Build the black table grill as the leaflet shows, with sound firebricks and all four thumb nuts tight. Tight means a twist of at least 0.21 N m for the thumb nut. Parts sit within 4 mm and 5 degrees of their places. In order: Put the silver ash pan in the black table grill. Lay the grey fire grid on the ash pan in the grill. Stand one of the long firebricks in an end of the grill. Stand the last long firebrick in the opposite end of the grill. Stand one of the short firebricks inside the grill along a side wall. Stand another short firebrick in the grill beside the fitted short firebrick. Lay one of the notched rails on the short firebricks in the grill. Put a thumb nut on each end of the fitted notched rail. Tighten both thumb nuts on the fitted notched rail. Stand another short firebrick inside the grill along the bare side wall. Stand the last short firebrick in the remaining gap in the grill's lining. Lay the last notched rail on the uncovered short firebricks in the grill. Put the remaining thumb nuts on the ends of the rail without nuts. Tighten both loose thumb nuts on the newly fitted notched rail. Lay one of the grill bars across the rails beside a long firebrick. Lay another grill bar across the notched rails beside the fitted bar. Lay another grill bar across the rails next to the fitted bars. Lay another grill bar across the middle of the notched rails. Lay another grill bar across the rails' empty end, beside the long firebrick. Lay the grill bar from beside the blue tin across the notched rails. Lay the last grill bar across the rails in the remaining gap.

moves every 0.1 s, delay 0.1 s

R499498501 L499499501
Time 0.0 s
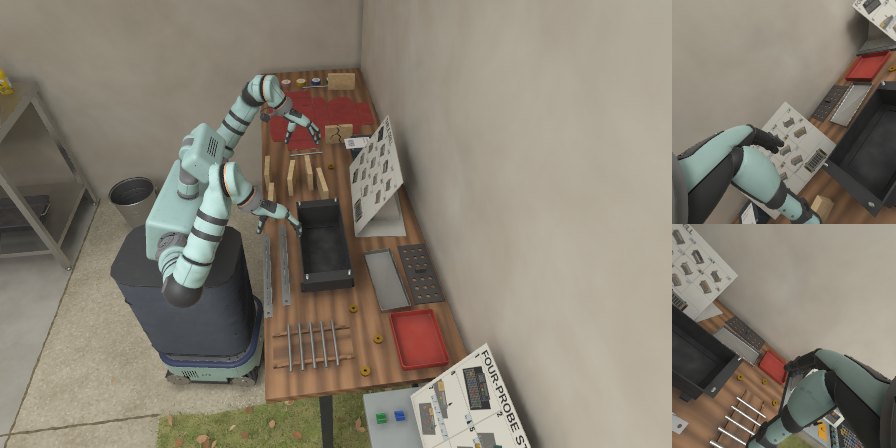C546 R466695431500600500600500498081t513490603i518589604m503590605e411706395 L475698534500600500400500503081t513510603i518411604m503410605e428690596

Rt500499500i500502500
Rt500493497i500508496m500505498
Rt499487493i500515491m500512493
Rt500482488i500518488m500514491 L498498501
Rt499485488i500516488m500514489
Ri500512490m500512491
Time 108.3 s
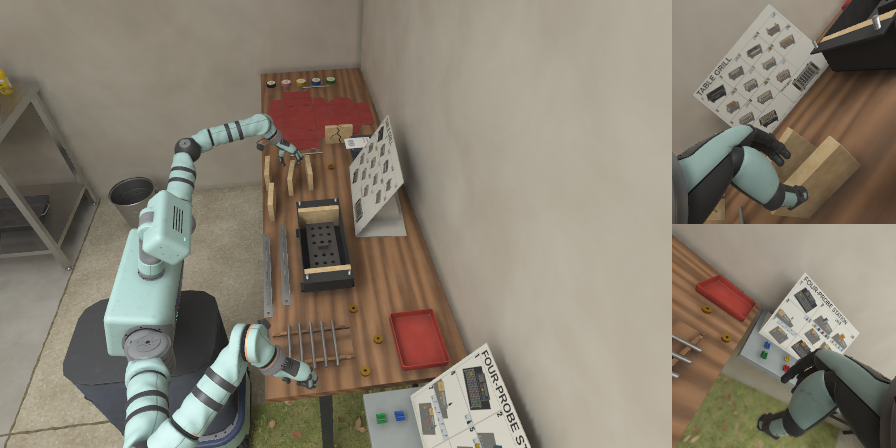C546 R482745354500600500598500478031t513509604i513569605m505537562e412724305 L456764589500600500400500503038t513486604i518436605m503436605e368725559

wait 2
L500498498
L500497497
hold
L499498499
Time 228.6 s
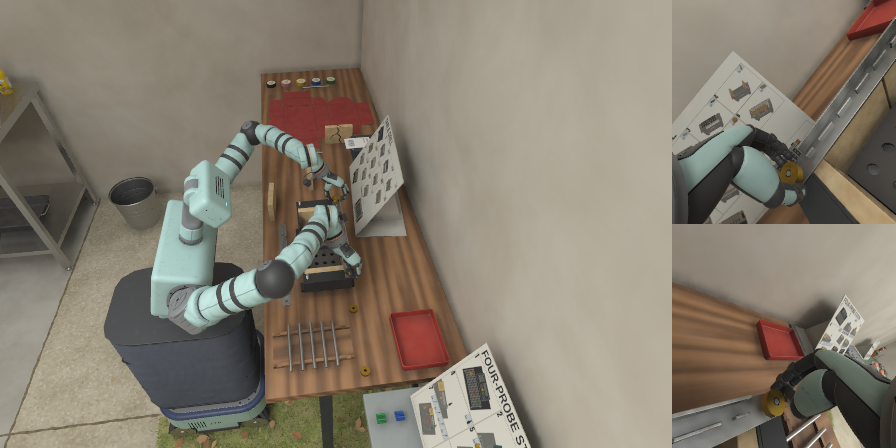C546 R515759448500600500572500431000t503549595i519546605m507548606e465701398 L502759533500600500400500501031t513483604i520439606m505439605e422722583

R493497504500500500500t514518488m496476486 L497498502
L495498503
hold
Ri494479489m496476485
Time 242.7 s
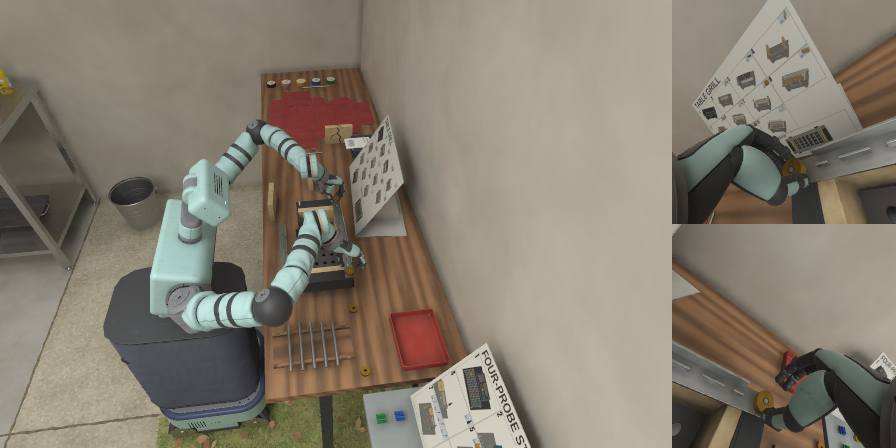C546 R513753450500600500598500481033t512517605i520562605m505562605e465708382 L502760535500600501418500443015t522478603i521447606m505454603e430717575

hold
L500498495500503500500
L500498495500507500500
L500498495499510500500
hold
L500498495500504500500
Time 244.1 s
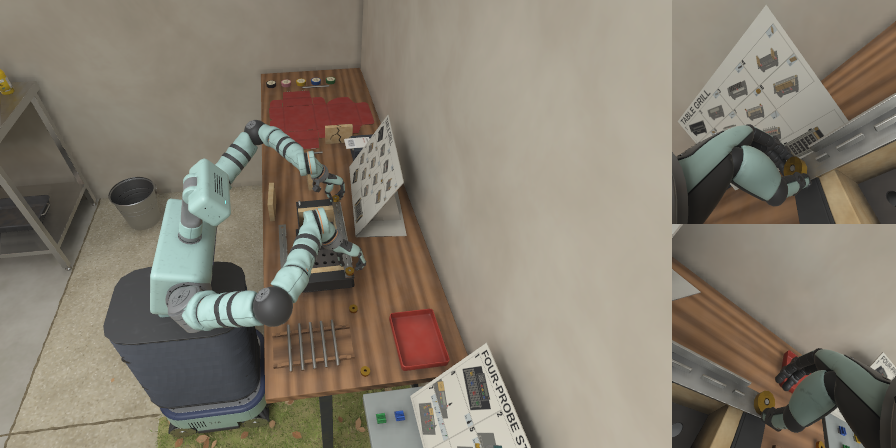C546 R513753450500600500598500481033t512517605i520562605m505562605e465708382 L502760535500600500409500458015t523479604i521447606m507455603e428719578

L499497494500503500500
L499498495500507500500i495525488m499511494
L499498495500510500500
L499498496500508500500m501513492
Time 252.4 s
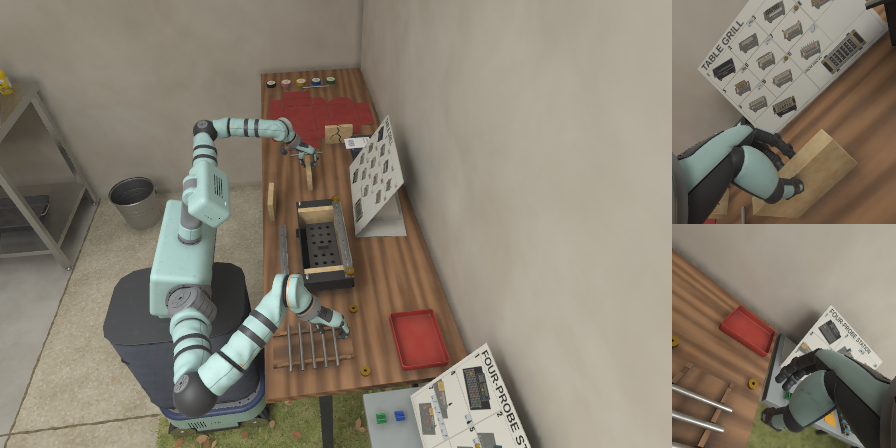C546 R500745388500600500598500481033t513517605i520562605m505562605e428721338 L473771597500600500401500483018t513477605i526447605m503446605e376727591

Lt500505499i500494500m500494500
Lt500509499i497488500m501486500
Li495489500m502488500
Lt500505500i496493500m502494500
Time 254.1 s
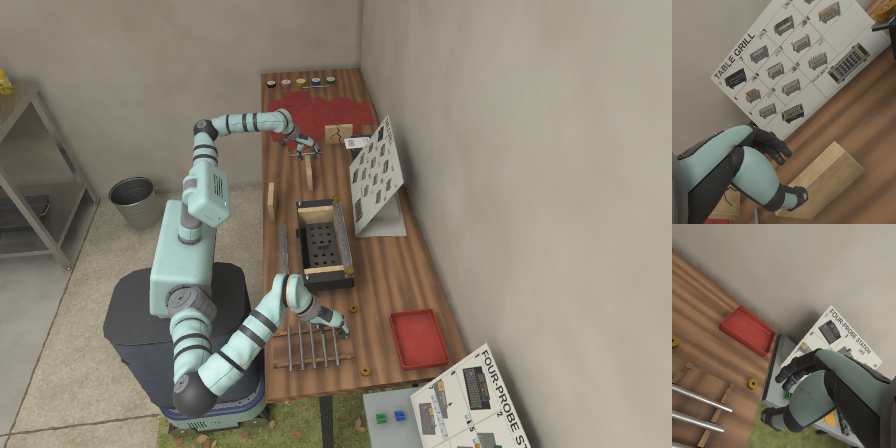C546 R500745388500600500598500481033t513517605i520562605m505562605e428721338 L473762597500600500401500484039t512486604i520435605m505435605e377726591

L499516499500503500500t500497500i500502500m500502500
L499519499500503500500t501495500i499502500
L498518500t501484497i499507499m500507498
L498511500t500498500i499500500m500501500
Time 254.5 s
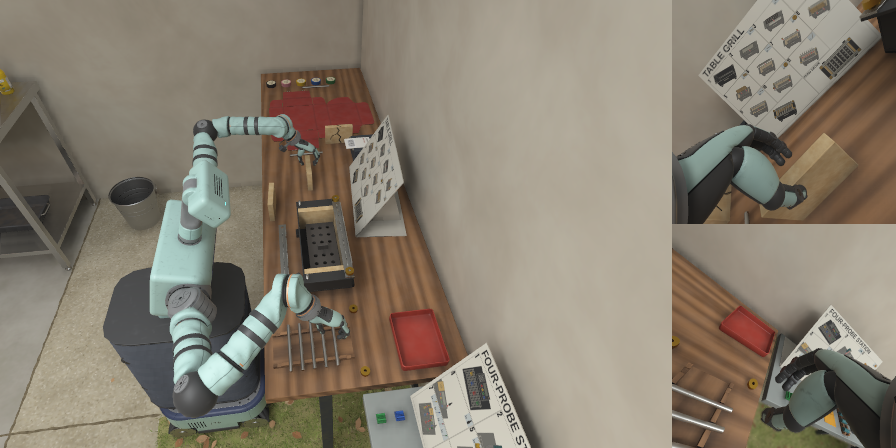C546 R500745388500600500598500481033t513517605i520562605m505562605e428721338 L473769597500600500401500487034t513483604i520437605m505437605e377726591

Lt501487498i499507500m500506499
Lt500507501i500498501m500498501
Lt500502501i501500501m500501501
Lt499506501i501503500m500505501
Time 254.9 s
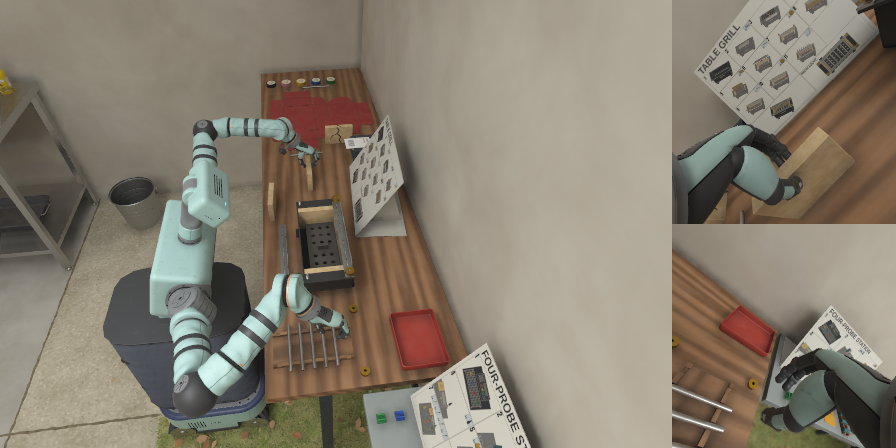C546 R500745388500600500598500481033t513517605i520562605m505562605e428721338 L473771597500600500401500488024t513477604i519440605m505440604e376726591

Li501509500m500510501
Lt500496500i500502500m500501500
Lt501482496i499506498m500504497
Lt503470490i498510496m500509495
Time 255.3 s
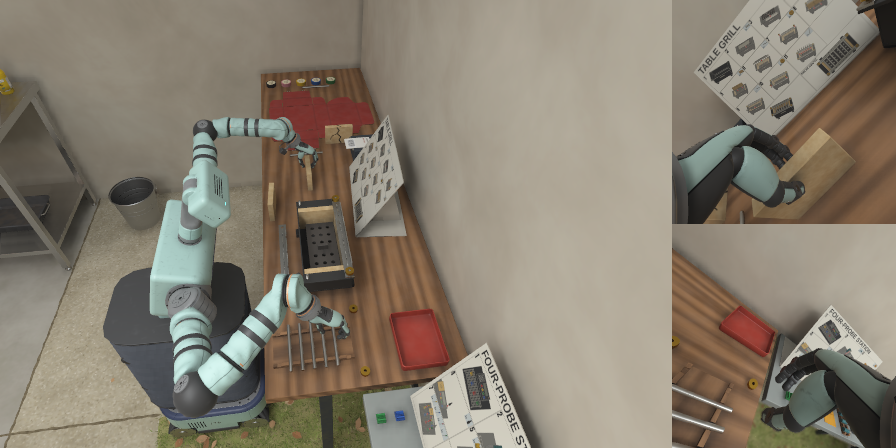C546 R500745388500600500598500481033t513517605i520562605m505562605e428721338 L473771597500600500401500487022t513479604i520445605m505445605e376726591

Lt504466484i498517494m499515493
Li498517494m499515493
Li497518494m499516493
hold
Lt504470484i497518493
hold
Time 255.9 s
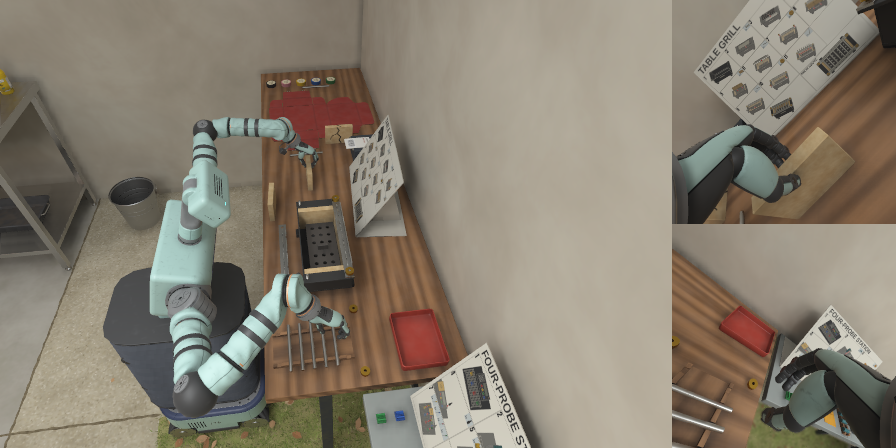C546 R500745388500600500598500481033t513517605i520562605m505562605e428721338 L473771597500600500401500488014t513472604i519446605m505445604e376726591

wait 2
L499485497
L500471492
L501461482500500500500
L501457471
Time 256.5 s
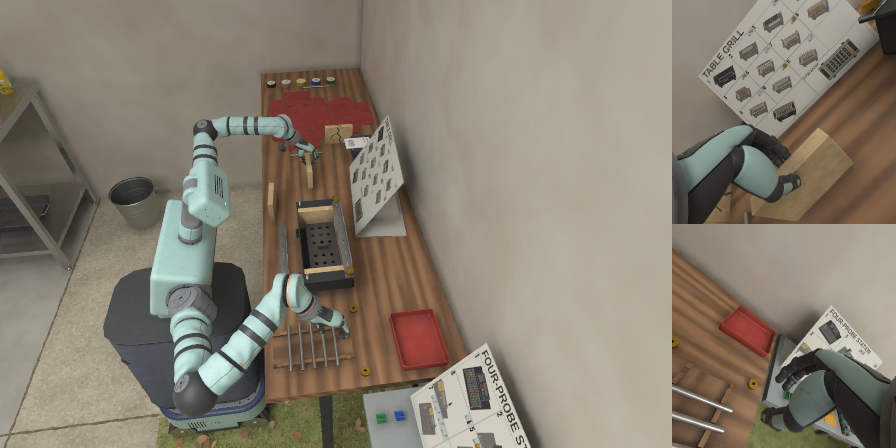C546 R500745388500600500598500481033t513517605i520562605m505562605e428721338 L473766595500600500401500487014t513472604i519446605m505446604e376726591

L501461462500500501500
L501466457
L502472454
L502476452
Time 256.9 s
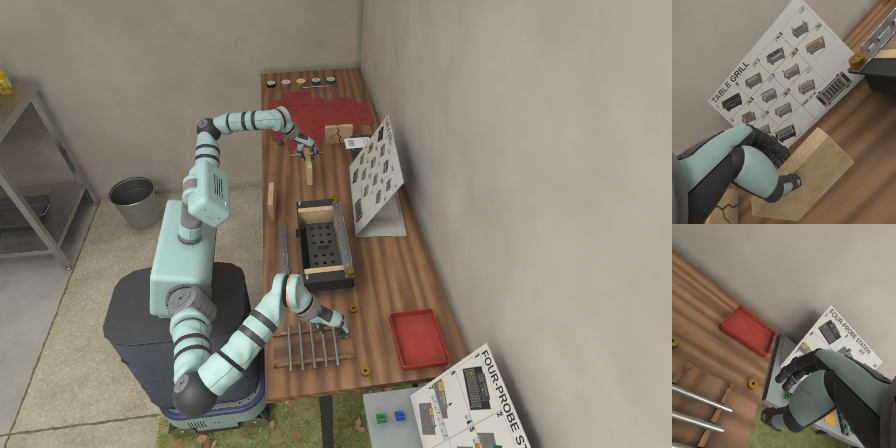C546 R500745388500600500598500481033t513517605i520562605m505562605e428721338 L474750580499600500401499487014t513472604i519446605m505446604e381725591

L502479450
L502482449499500501500e531493498
L502484449e533489495
L501485449500500501500
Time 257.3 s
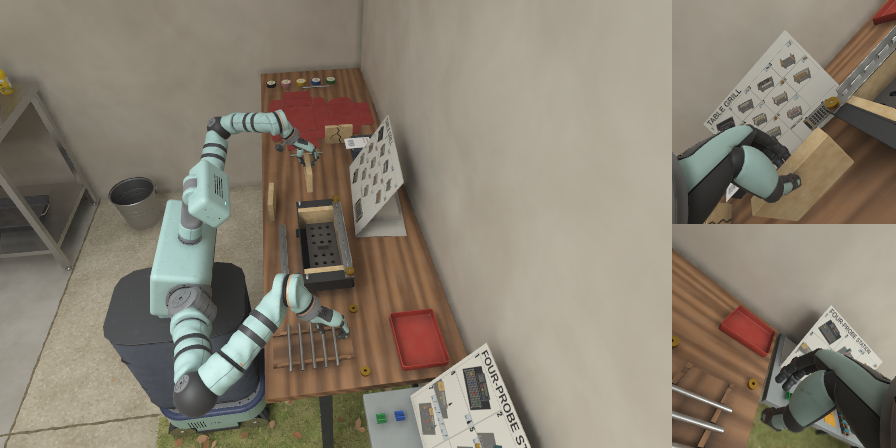C546 R500745388500600500598500481033t513517605i520562605m505562605e428721338 L476742559498600500401498487014t513472604i519446605m505446604e392723591

L501488449
L502489449
L502489449
L502491449499500501500
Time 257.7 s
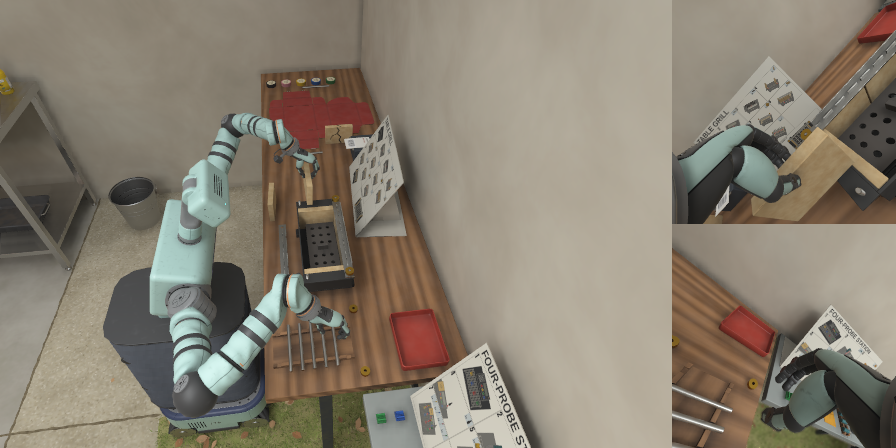C546 R500745388500600500598500481033t513517605i520562605m505562605e428720338 L477737537497600500401497487014t513472604i519446605m505446604e407717586

L501492449
L501493448e532479471
L502494448
L502495449t503470484
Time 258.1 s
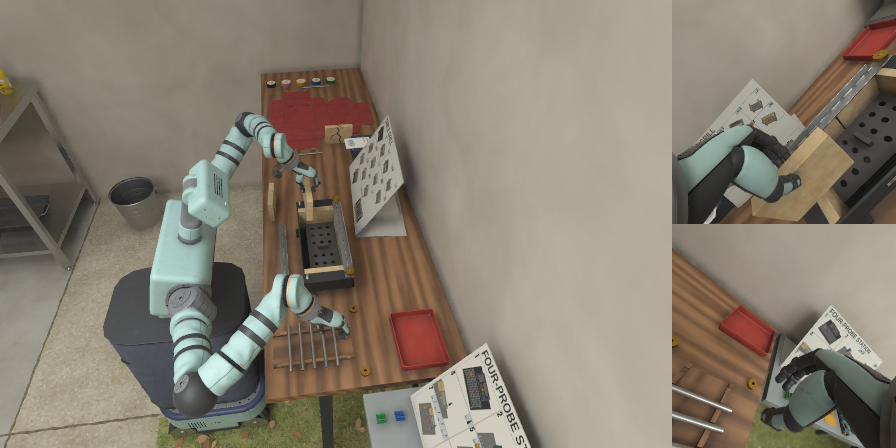C546 R500745388500600500598500481033t513517605i520562605m505562605e428720338 L478735514496600500401496487014t513472604i519446605m505446604e423708575

L502497450500500501500
L501499449
L501501449
L501503452
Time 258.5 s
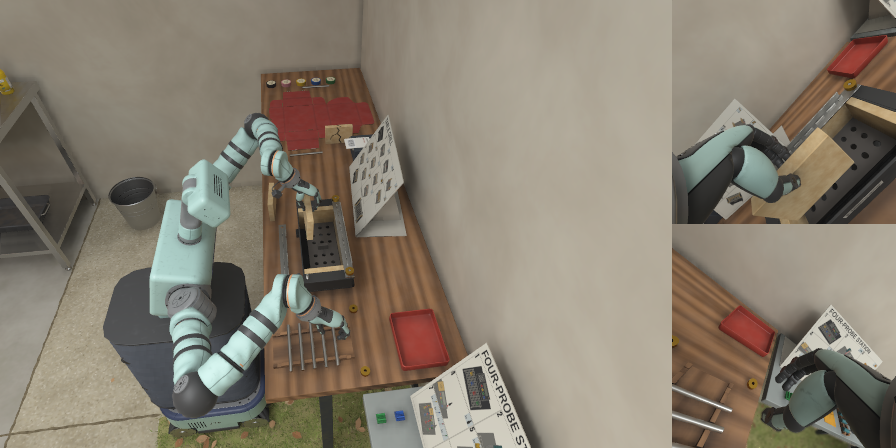C546 R500745388500600500598500481033t513517605i520562605m505562605e428720338 L480735491495600501401495486014t512472604i519446605m505446604e435700558

L501507462
L501510474
L500506488498500500500
hold
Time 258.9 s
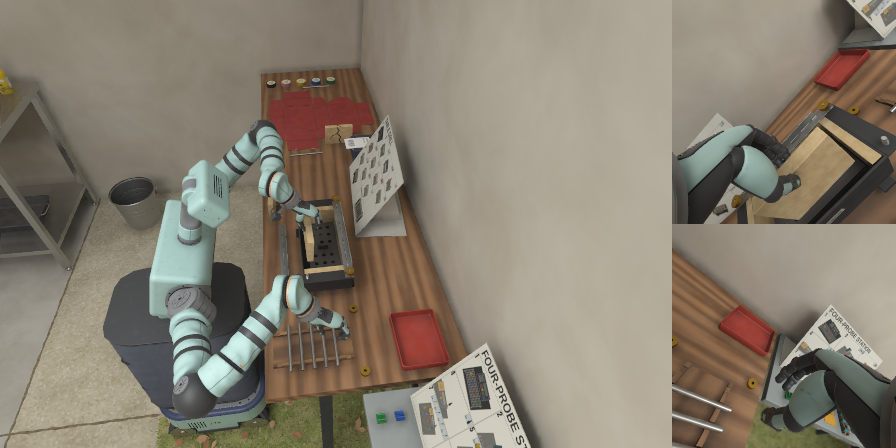C546 R500745387500600500598500481033t513517605i520562605m505562605e428720338 L481739473495600501401495486014t512472604i519446605m505446604e442697543

hold
hold
hold
hold
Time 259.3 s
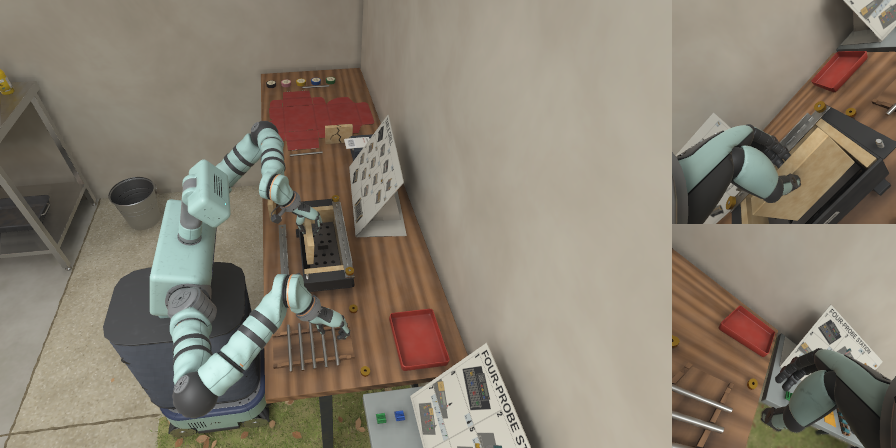C546 R500745388500600500598500481033t513517605i520562605m505562605e428720338 L481739472495600499401495486014t512472604i519446605m505446604e442697543

hold
L499497502
hold
hold
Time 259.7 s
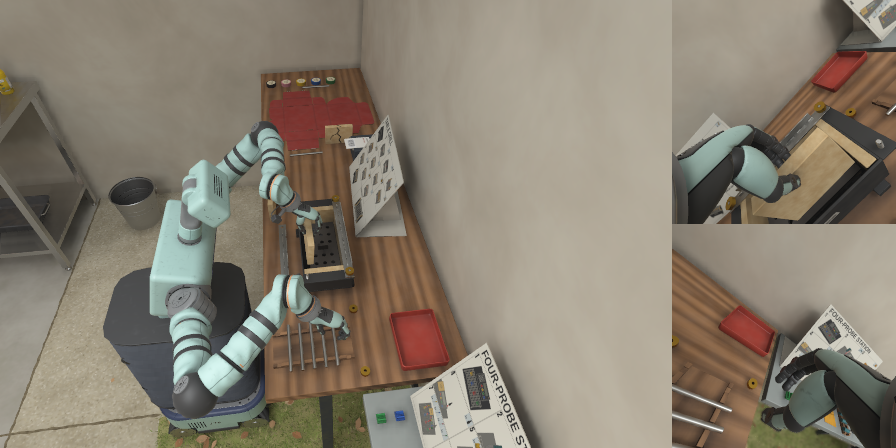C546 R500745388500600500598500481033t513517605i520562605m505562605e428720338 L481739472495600499401495486014t512472604i519446605m505446604e442697543

hold
L497502501500501499500
L496507501
L497510500
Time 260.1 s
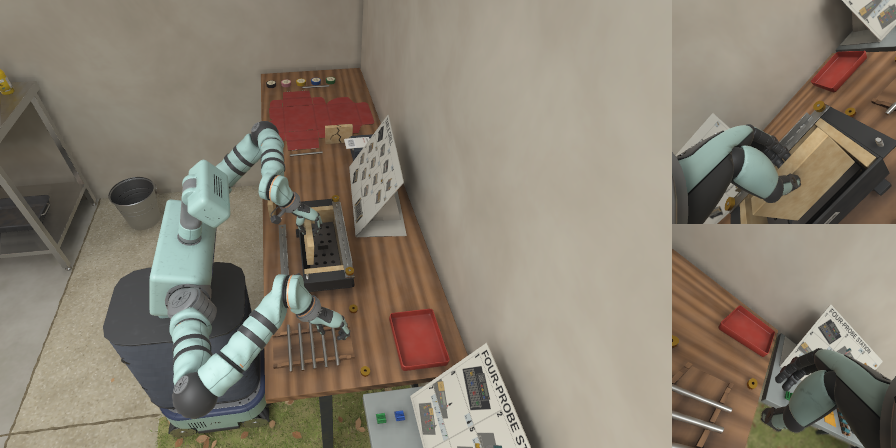C546 R500745388500600500598500481033t513517605i520562605m505562605e428720338 L481741473495600499401495487014t512472604i519446605m505446604e442698543

L498512499
L498515498499500501500
L498518497499500503500e511514499
L497523498499500506500
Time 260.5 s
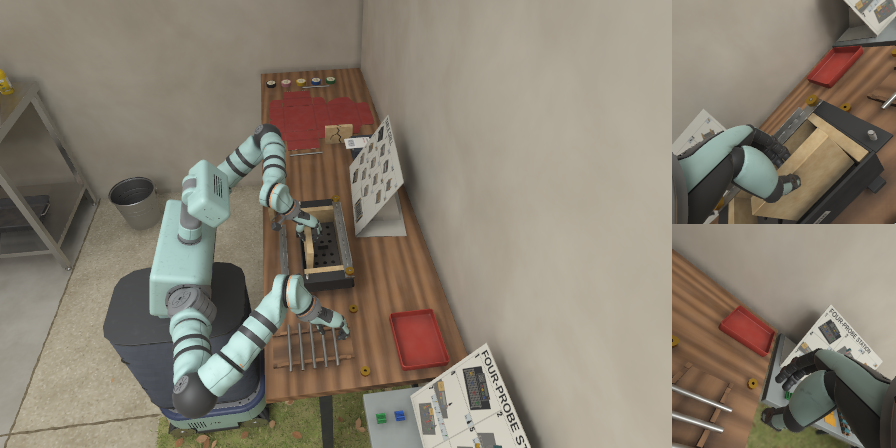C546 R500745388500600500598500481033t513517605i520562605m505562605e428720338 L480748471494600499401494487014t512472604i519446605m505446604e444700543

L497527499499500507500
L498526500
L498524501
L498516500
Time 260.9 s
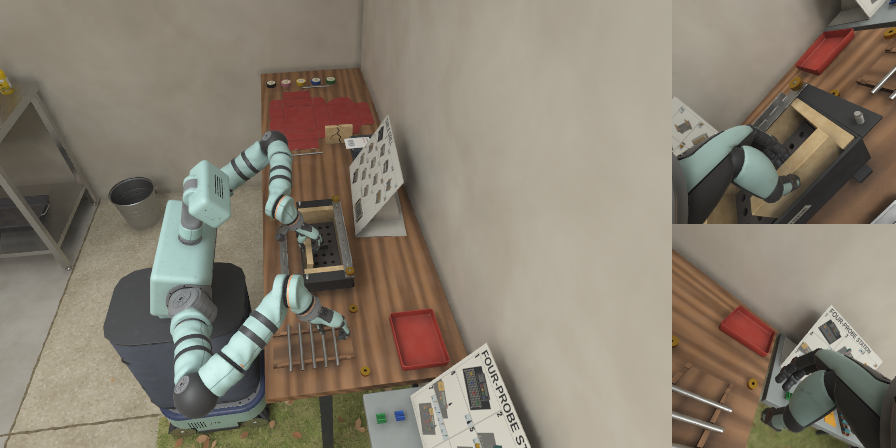C546 R500745388500600500598500481033t513517605i520562605m505562605e428721338 L480761471487599498402487487014t512472604i519446605m505446604e449707543

L498507500
L498501500
hold
hold
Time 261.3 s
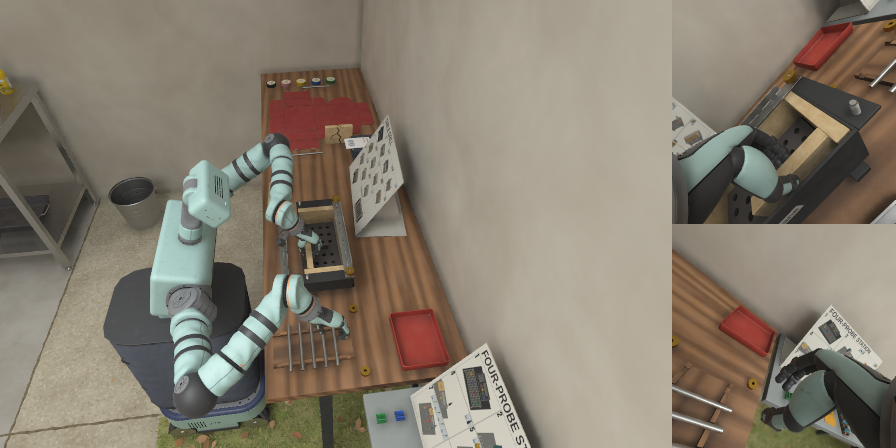C546 R500745388500600500598500481033t513517605i520562605m505562605e428721338 L480765471487599498402487487014t512472603i519446605m505445604e451709543

L499499500t502477490i499514495m500512495
L500499501500500501500t500492498i500505499m500504499
L503498501500500505500t500501500i500499500m500499500
L506497501499500508500t500501500i500498500
L506495501498500512500t500500499i500497500m500498500
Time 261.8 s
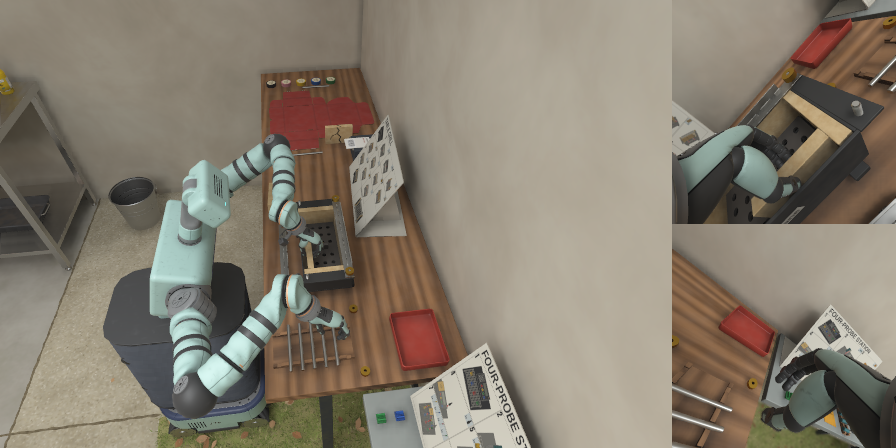C546 R500745388500600500598500481033t513517605i520562605m505562605e428721338 L481765471482598498402482487017t511475604i519445605m505445605e451710543

L502493501498500514500t500500499i500497500m500497500
L496494501499500509500t501504500i500496500m500495500
L491496500500500504500t501506500i500498500
L487497500i501499500
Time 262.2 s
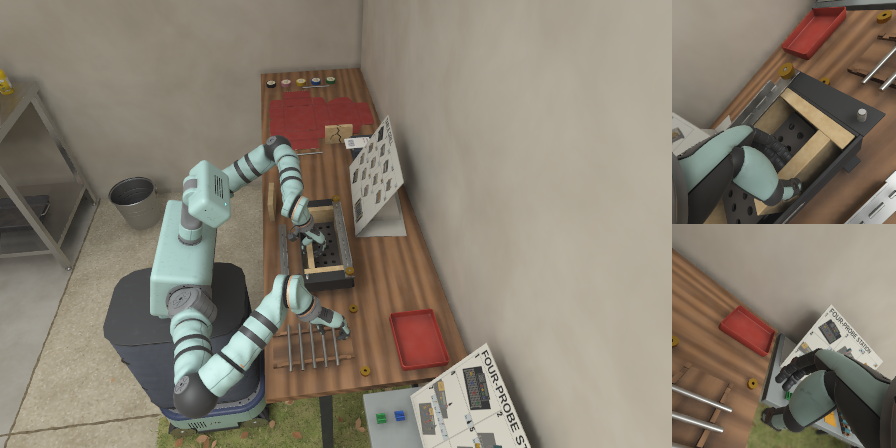C546 R500745388500600500598500481033t513517605i520562605m505562605e428721338 L481763471467594496407467488023t512477604i519441605m505441605e452711542

L487498500m501500500
L492498500
L497498500
L500493501500500497500t500500501
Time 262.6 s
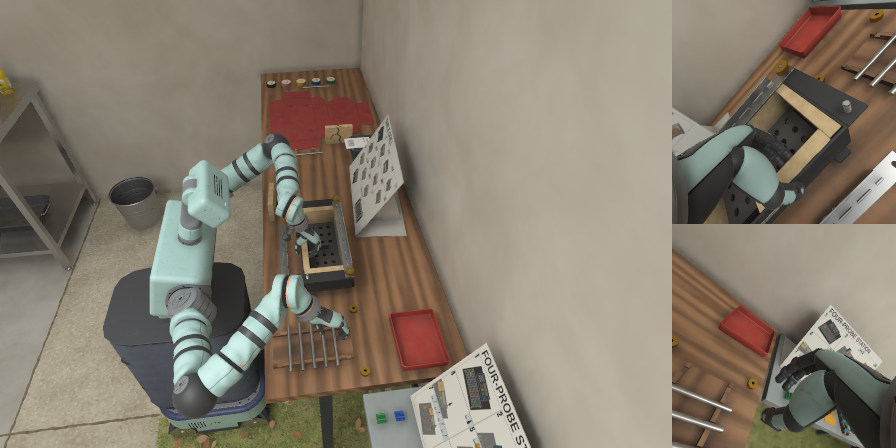C546 R500745388500600500598500481033t513517605i520562605m505562605e428721338 L477763470466594496407466488029t512481604i520440605m505440605e451709543

L500487501501500492500
L499480501501500488500
L498477500501500486500
L498484500501500491500
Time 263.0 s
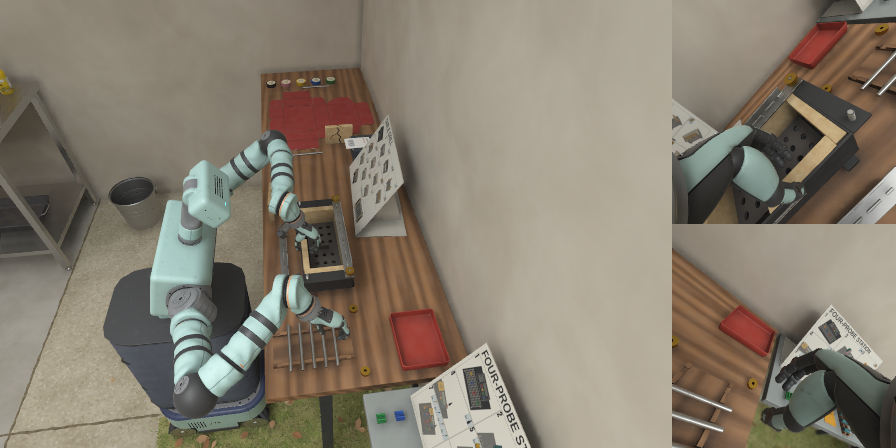C546 R500745388500600500598500481033t513517605i520562605m505562605e428721338 L478757470479598497403479487028t512481605i520440605m506440605e449706543

hold
hold
hold
R496494488500503500500
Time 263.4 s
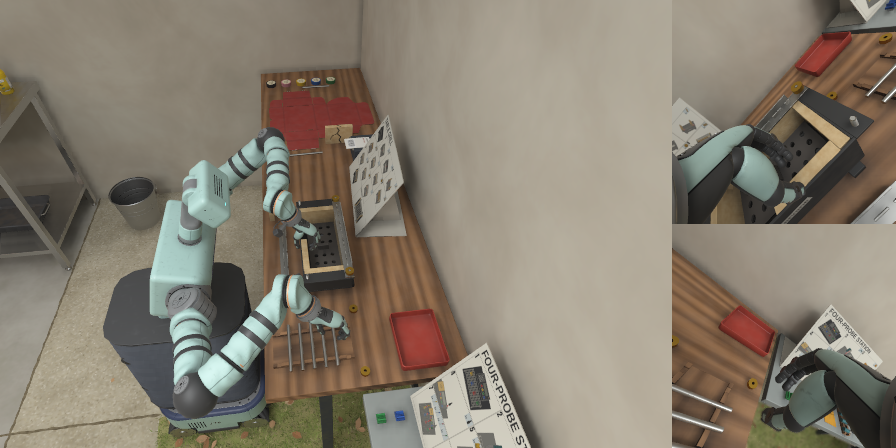C546 R500745388500600500598500481033t513517605i520562605m505562605e428721338 L478754470484599498402484487028t512481605i520440605m506440605e447703542

R493490474500506500500
R491487462500507500500
R491485455499508500500
R492486457499508500500
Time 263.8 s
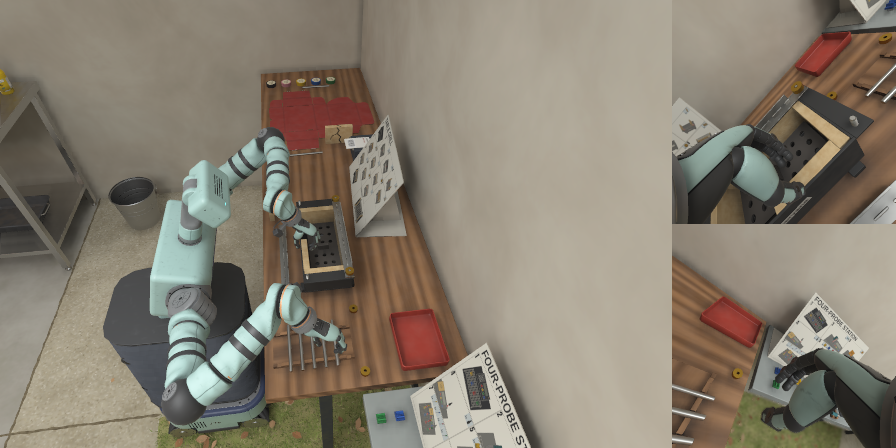C546 R497741374500600501596500473033t513517605i520562605m505562605e423723335 L478754470484599498402484487028t512481605i520440605m506440605e447703542

R493488465500507500500
R495492480499505500500
R497496494499502500500
hold
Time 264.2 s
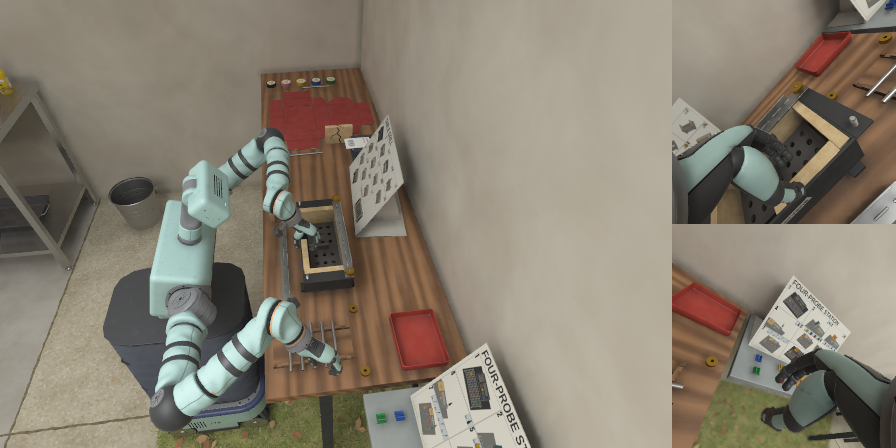C546 R495738361500600500594500465033t513517605i520562605m505562605e416725333 L478754470484599498402484487028t512481605i520440605m506440605e447703542

hold
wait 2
R499497502
R499497503
hold
